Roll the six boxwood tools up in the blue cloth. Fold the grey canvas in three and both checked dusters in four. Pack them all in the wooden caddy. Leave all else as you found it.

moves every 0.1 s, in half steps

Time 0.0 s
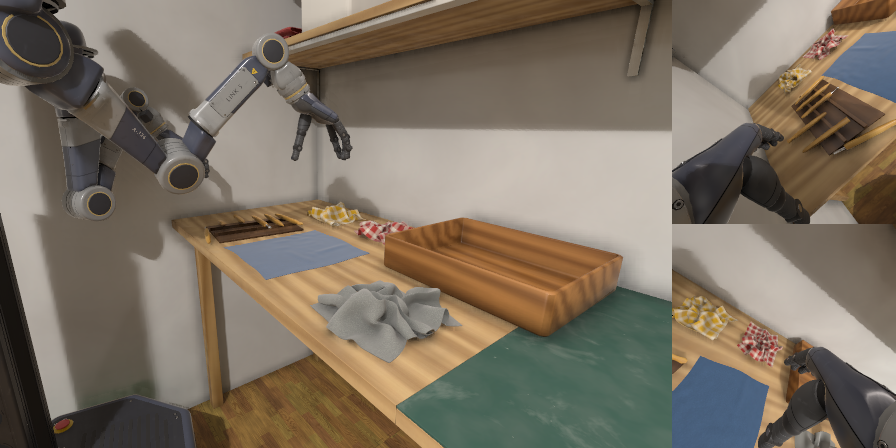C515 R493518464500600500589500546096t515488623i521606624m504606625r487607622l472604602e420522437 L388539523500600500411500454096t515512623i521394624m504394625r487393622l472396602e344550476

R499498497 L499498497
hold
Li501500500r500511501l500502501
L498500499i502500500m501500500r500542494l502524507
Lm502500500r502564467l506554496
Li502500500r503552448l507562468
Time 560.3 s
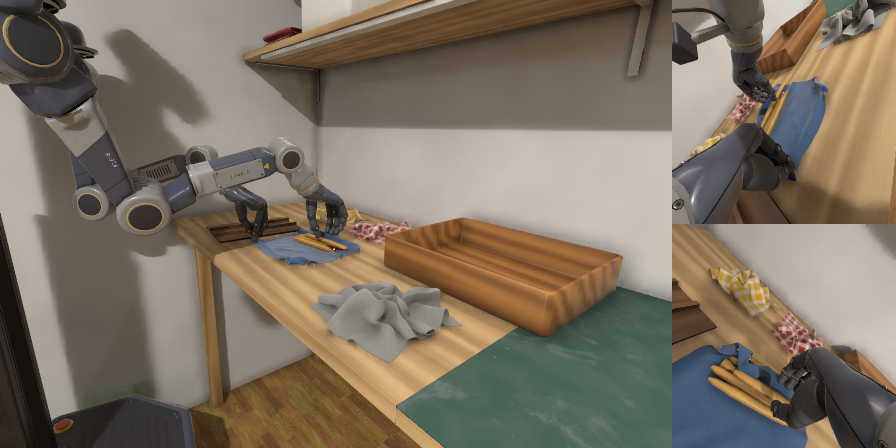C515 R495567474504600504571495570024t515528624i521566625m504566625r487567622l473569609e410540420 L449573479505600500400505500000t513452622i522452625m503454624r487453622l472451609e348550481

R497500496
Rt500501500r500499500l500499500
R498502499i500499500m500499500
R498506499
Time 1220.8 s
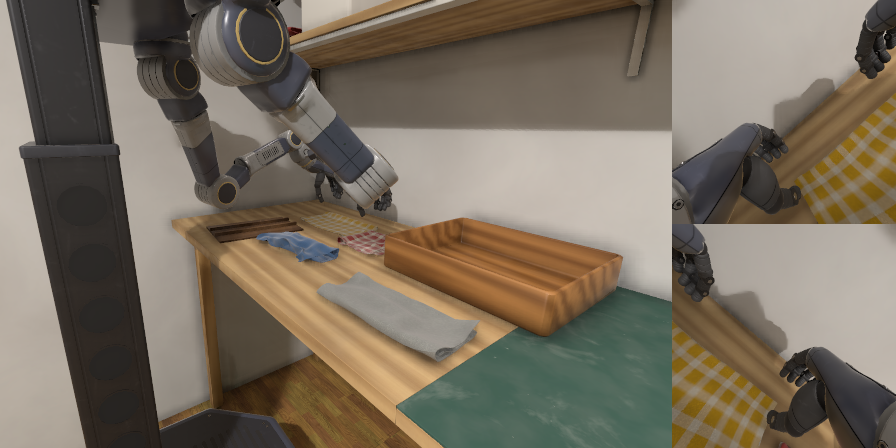C515 R529562516510599509572487568051t515514625i521580625m504580625r487580622l472582609e517524415 L497562560511599506413512452050t515486624i521421625m504420625r487420622l472418609e422544492

R482476487498500504500 L483476485
R491488491 L491486491
hold
R499498497
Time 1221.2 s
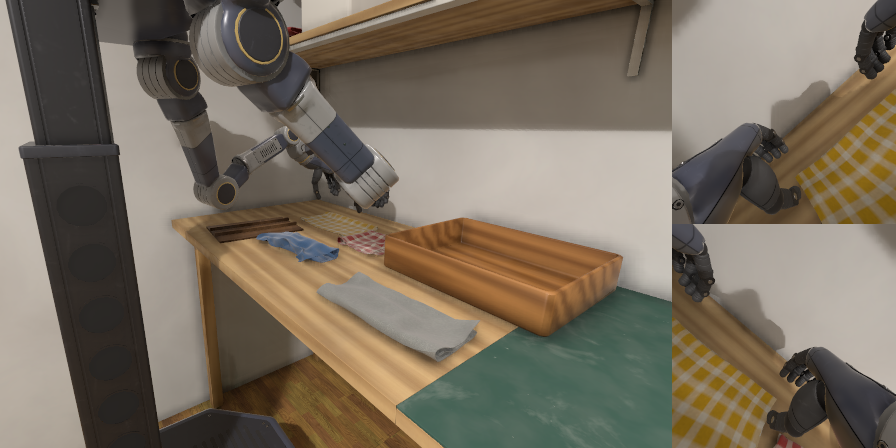C515 R527559514508599508573489568051t515514625i521580625m504580625r487580622l472582609e517524415 L495559558510599506413511452050t515486624i521420625m504420625r487420622l472418609e421545491

L499498497
Rt500497500i500503500m500503500r500503500l500503500 Lt500503500i500497500m500497500r500497500l500497500
R494498499500494500500 L503498495500506500500
R489500499500486500500r500503500 L506500492499514502500r500497500
R487502500497480501500 L508500488499518502500
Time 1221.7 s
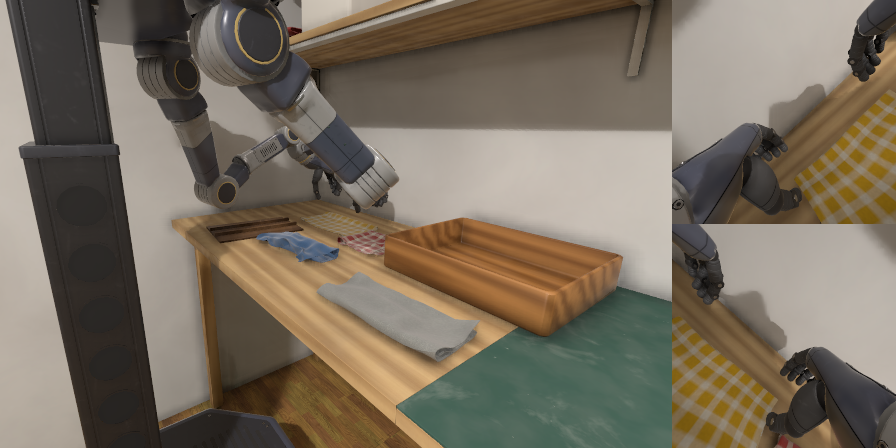C515 R525559515508599508569489571056t514511625i521582625m504582625r487583622l472585609e517524414 L496559557509599505411511456056t515488624i521418625m504418625r487417622l472415609e422544492

R484500501497478501500 L509500486499520502500
R483498503500476500500 L509498486500522500500
R481500502500474500500 L510498485500524500500
R479500501499472502500 L512500484499526502500
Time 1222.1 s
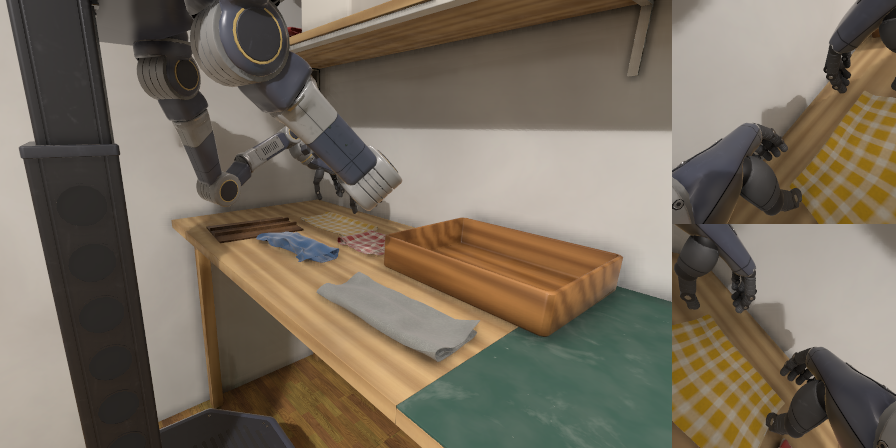C515 R522559516506599508555490583057t514511625i521582625m504582625r487583622l472585609e518524412 L498559554509600503405510472056t515489624i521418625m504418625r487417622l472415609e422543495

R477500502499470502500 L513500482501528503500
R476500504499468502500 L513500482501530503500
R476500504499466502500e512488497 L514500480499532502500
R476500504497466501500 L516498481499532502500
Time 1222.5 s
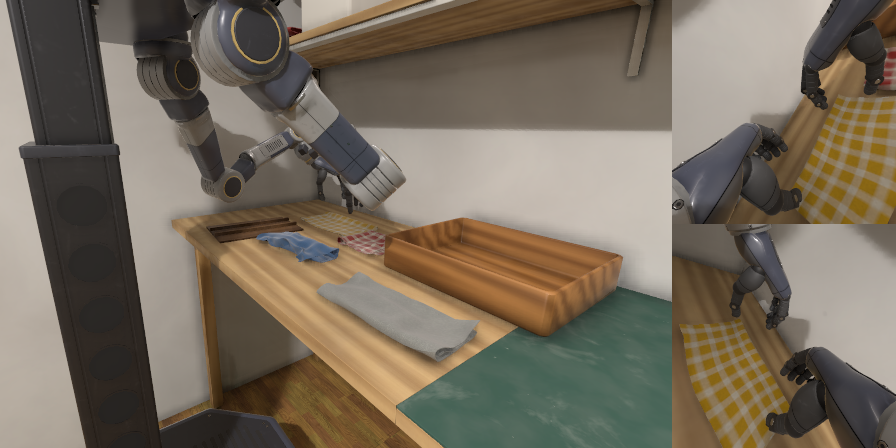C515 R517560517503600508536491593057t515511625i521582625m504582625r487583622l472585609e520523411 L500560551508600501401508491056t515489624i521418625m504418625r487417622l472415609e424540499

R476500504497466501500 L514500480499532502500
R473500505499464502500 L514500480499532502500
R473498505500464500500 L516500481501532503500
R474500503498464499500 L516500481501534503500
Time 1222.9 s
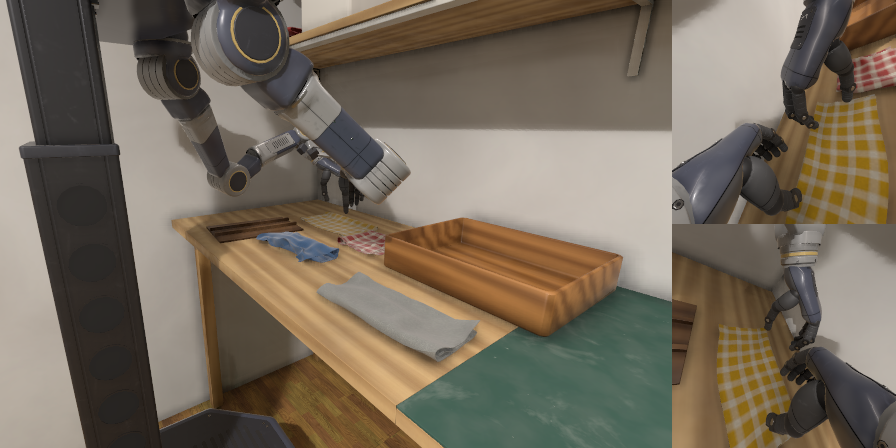C515 R511560518501600507507493600057t515511625i521582625m504582625r487583622l472585609e522521412 L504560547506600499402506519056t515489624i521418625m504418625r487417622l472415609e427537503

R472502502497464501500 L515500478502534501500
R474500503497466501500 L515500478502532501500
R473500505498466499500 L514500480501532503500
R474502503500466500500 L513500482501530503500
